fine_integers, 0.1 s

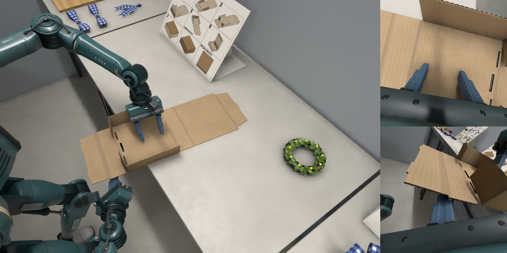R 333 -73 818, 31 91 -27, 79 -9 61, 0. L 504 -14 868, -5 -43 -90, -99 11 0, 60. Base. Camera 338 -531 1616, 31 51 -80, 86 -52 1
33282,-7253,81848,-12929,-18604,-16510,0,50362,-1361,86779,18513,-20753,4176,5962,0,0,0

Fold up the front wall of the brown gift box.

33416,-6364,81646,-12883,-18667,-16582,7,50341,-1267,86092,18545,-20772,4078,5975,2,-1,0
